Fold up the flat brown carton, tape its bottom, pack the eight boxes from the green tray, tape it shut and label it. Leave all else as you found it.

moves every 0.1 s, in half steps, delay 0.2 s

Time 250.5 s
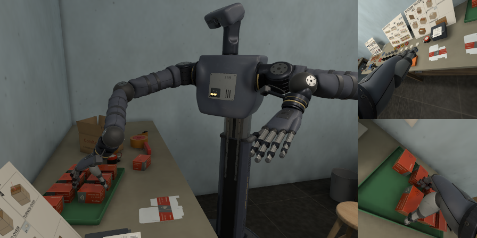C515 R422613447501599517400500506096t515490624i521604625m504604625r487604622l472603603e442536514 L567564405496600497572505569029t556396574i527356597m505347602r483355597l460376584e666520439

R501520502
hold
hold
hold
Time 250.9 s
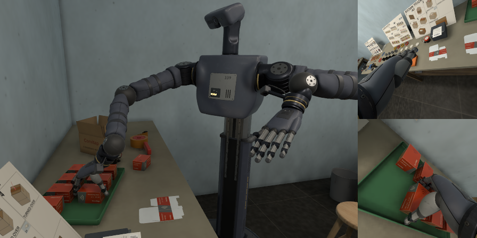C515 R422619447501599517400500506096t515490624i521604625m504604625r487604622l472603603e443540513 L567564405496600497572505569029t556396574i527356597m505347602r483355597l460376584e666520439

hold
hold
R498498501
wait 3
Rt500510501i500489501m500492500r500492500l500494503
R500502500503500501500t500513501i500487501m500488500r500488500l500491504
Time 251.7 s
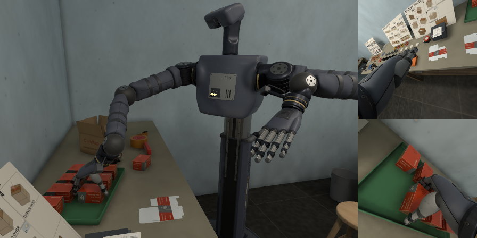C515 R422618447501599517400500506096t515490624i521604625m504604625r487604622l472603603e443540513 L567564405496600497572505569029t556396574i527356597m505347602r483355597l460376584e666520439

Ri500490500m500488500r500489500l500491504
Rt500502501i500501500m500502500r500497500l500498501
Rt500511502i500498501m500503500
R500494500t500521502i499493502m500501500r500499500
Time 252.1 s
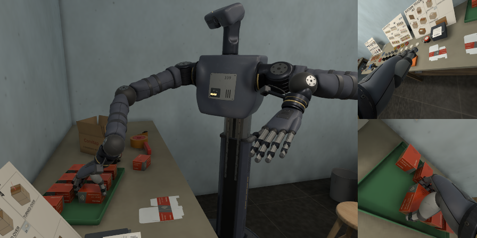C515 R422619448501598518400499506081t515498624i521593625m504594625r487594622l472593608e444540512 L567564405496600497572505569029t556396574i527356597m505347602r483355597l460376584e666520439

R500470500t500519501m500497500r500497500
R499442503i500488501m500495500r500495500l500499500
R490426515500502500500e475456521
R474420531500506500500e469450534
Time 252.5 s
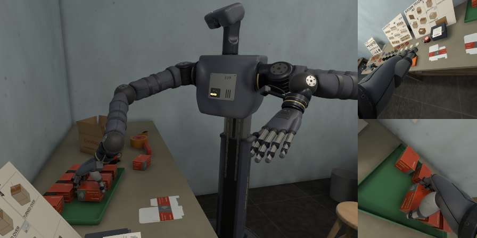C515 R422614447501598518400499506080t516502626i521596626m504596625r487596621l472595607e443538513 L567564405496600497572505569029t556396574i527356597m505347602r483355597l460376584e666520439

R453426558499510498500t500517500i500490501m500498500r501495501e461456560
R435434580501514497500e459462577
R429438593502518499500e464466581
R431440600502518499500e469468590
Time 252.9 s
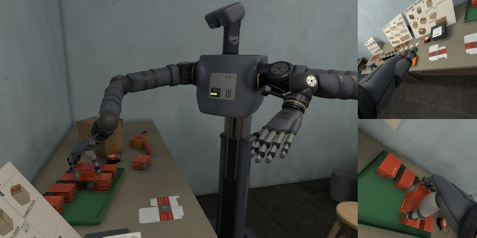C515 R412596459502598517401500513079t516501625i521594626m504595625r487595622l472594607e434527526 L567564405496600497572505569029t556396574i527356597m505347602r483355597l460376584e666520439

R439436605500520500500e475468591
R445432604500520500500r500497500e482466592
R451432607502520499500
R457434613502520499500
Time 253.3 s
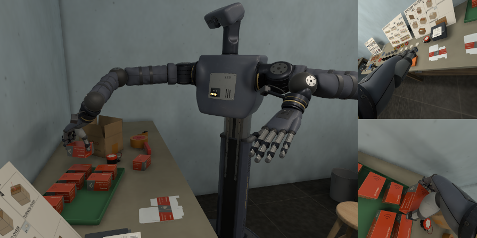C515 R399582482505599516404500528079t516501625i521594626m504595625r487595622l472594607e428519547 L567564405496600497572505569029t556396574i527356597m505347602r483355597l460376584e666520439

R467444619500518500500
R481456627502514499500
R496472632503510501500
R506486633501506502500
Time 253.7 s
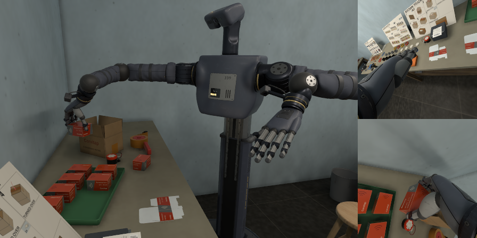C515 R392571505507598516408500539079t516501625i521594626m504595625r487595622l472594607e428516563 L567564405496600497572505569029t556396574i527356597m505347602r483355597l460376584e666521439

R504496634500506500500
R501500636
R495502635502504499500
R491502635
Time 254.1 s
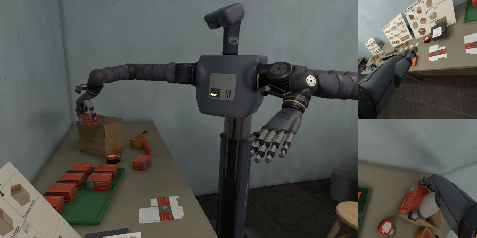C515 R392568538507599516410500544079t516501625i521594626m504595625r487595622l472594607e438517596 L567564405496600497572505569029t556396574i527356597m505347602r483355597l460376584e666521439

R488502634502502499500e573510589 Le498500501
R489502627500504500500
R494504577
R499502526
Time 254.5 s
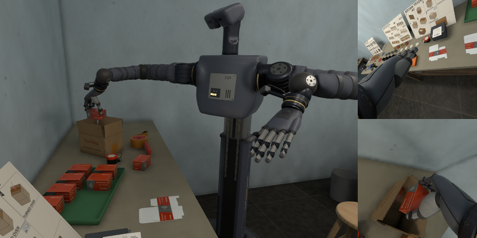C515 R390569568508598516411500546079t516501625i521594626m504595625r487595622l472594607e454519616 L567564405496600497572505569029t556396574i527356597m505347602r483355597l460376584e666521439

hold
hold
hold
hold
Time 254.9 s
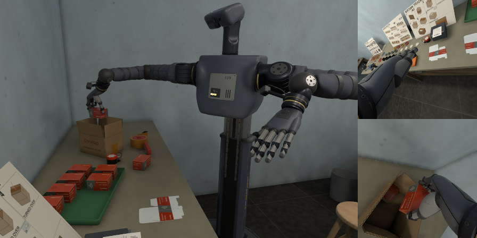C515 R390569571508598516411500547079t516501625i521594626m504595625r487595622l472594607e456519618 L567564405496600497572505569029t556396574i527356597m505347602r483355597l460376584e666521439

R498528501500498500500
R497556502
R498564508
R500562521
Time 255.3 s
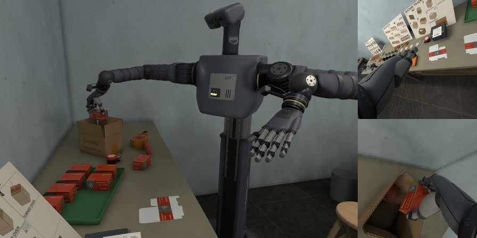C515 R389575571508598516411500546079t516501625i521594626m504595625r487595622l472594607e455519618 L567564405496600497572505569029t556396574i527356597m505347602r483355597l460376584e666521439

R503556533
R506552538e518504515 Le498500501
R505552532
R502554520
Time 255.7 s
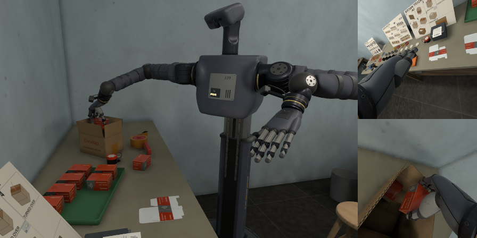C515 R390588577508598516411500546079t516501625i521594626m504595625r487595622l472594607e457518619 L567564405496600496572505569029t556396574i527356597m505347602r483355597l460376584e666521439

R501556509t499517501r501496500
R500554500
R500550500
R500546500
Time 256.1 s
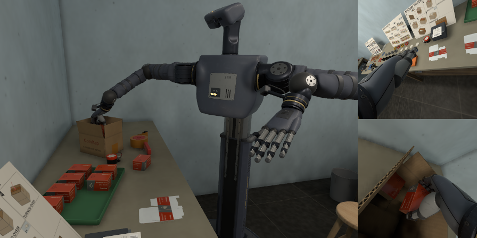C515 R390599580508598516411500546079t515501625i521594626m504595625r488595622l472594607e457518619 L567564405496600497572505569029t556396574i527356597m505347602r483355597l460376584e666521439

R502540499
R502534499
R500532500
R500532500
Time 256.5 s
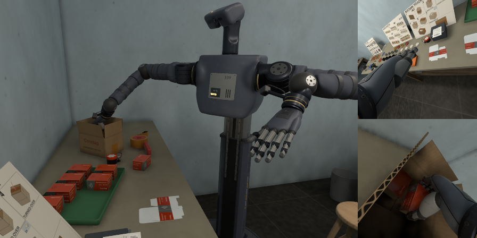C515 R390609580508598516411500546079t515501625i521594626m504595625r488595622l472594607e452518615 L567564405496600497572505569029t556396574i527356597m505347602r483355597l460376584e666521439

R500532500
R501530502
R500518500
R500504500
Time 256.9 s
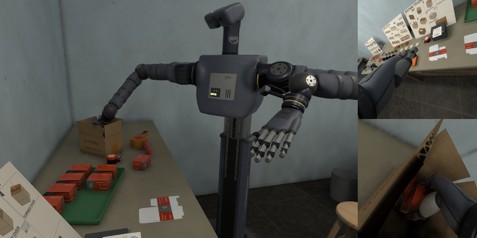C515 R390617580508598516411500546079t515501625i521594626m504595625r488595622l472594607e448519610 L567564405496600497572505569029t556396574i527356597m505347602r483355597l460376584e666521439

hold
hold
Rt500513501i499493501r500497500l500499501
R500500500t500504500i500498500m500499500r500499500l500500501
Rt500499500i500501500m500501500r500501500l500501500
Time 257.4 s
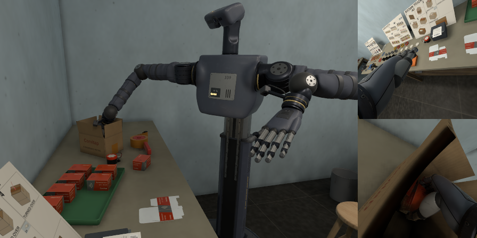C515 R390618580508598516411500546079t515501625i521594626m504595625r488595621l472594607e448519610 L567564405496600497572505569029t556396574i527356597m505347602r483355597l460376584e666521439

Rt500498500i500502500m500502500r500502500l500502499
Rt500498500i500503500m500503500r500503500l500504498
hold
hold
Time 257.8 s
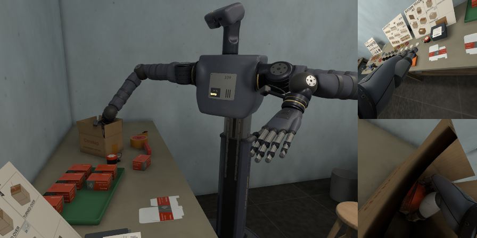C515 R390618580508598516411500546086t515497625i521598626m504598625r487598621l473594607e448519610 L567564405496600497572505569029t556396574i527356597m505347602r483355597l460376584e666521439

Rm500501500
R500498500
R502492499504500507500
R503484498507500517500
R505480497508500518500m500501500r500501500
R503480498509500516500t500499500i500501500r500503500l499507497
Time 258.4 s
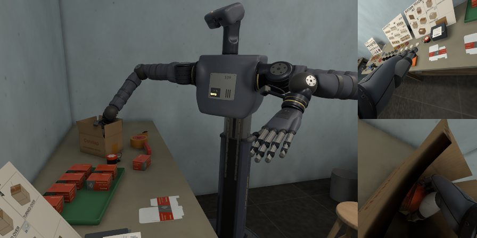C515 R390616580502598519411493546087t515497625i521598626m504599625r487598621l473594607e448518610 L567564405496600497572505569029t556396574i527356597m505347602r483355597l460376584e666521439

R502488499506500510500t500498500m500501500l499509496
Rt500498500i500501500l499507497
hold
hold
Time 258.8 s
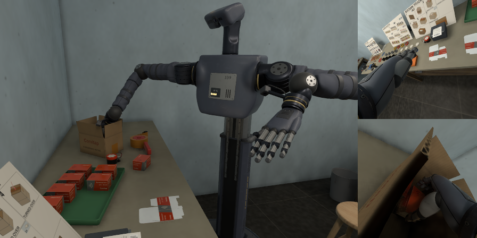C515 R390613580494597523412484545089t515495625i521599626m504600625r487601621l472601604e448518610 L567564405496600497572505569029t556396574i527356597m505347602r483355597l460376584e666521439

hold
hold
R501502502
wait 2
Rt500499500l500499501
hold
Ri500501500
R498502501t500507500i500493500m500492500r500491500l500495502
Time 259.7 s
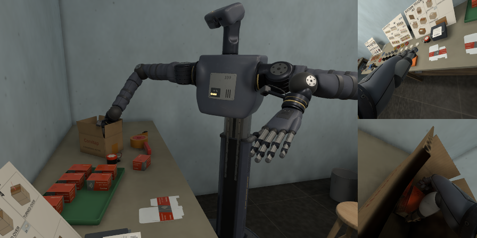C515 R391613580495597523412485545091t515494625i521600626m504600625r487601621l472601604e448518610 L567564405496600497572505569029t556396574i527356597m505347602r483355597l460376584e666521439

R495502503t500510500i500489500m500488500r500488500l501490504
R491500505t500509500i500490500m500488500r500488500l500493503
R490500503t500507499i500498499m500495500r500495500l500496501
R490500503501498502500t500498500i500501500m500501500r500496500l499498500
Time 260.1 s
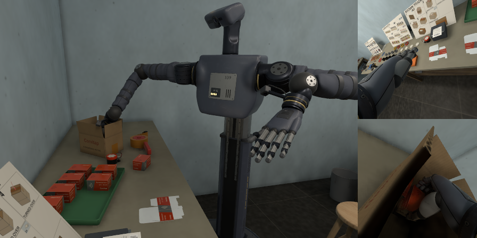C515 R390613580495597523412485545072t515502625i521590626m504589625r487590621l473589609e448518610 L567564405496600497572505569029t556396574i527356597m505347602r483355597l460376584e666521439

R490500503t500505500i500496500m500500499r500497500
R491500505501500502500t500515500i499490500m500495499r500499500
R491500505t501521499i499488500m500493499r500497500l499500499
R491500505t501519498i500489499m500494500r500501500l499505499
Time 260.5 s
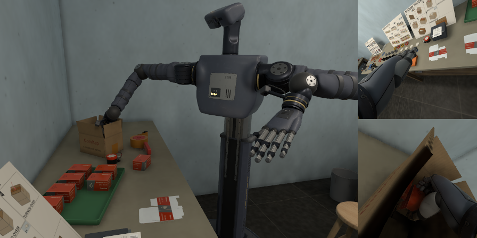C515 R388613581494597523412484544068t515505625i521588626m504588625r488586622l473584611e448518610 L567564405496600497572505569029t556396574i527356597m505347602r483355597l460376584e666521439

Rt500510498i500491499m500495500r500498500l499504499
Rt500505499m500491500r500488500l500491498
Rt500502500r500486500l500487499
Rt500501500r500489500l500490498
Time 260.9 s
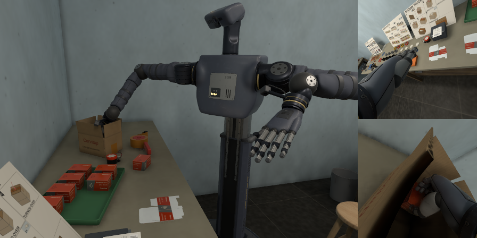C515 R387613582493597523412483545042t515520624i520577625m504578625r487581622l473582611e448518610 L567564405496600497572505569029t556396574i527356597m505347602r483355597l460376584e666521439

R502496499t500498501i500500501m500501501r500498501l499500500
R503486498t500487502i501511503m500513502r500513502l499513500
R510472494t500475501i501523502m500523502r500526501l499525496
R520458491499500498500t500474499i500523499m500523501r500521500l499524494
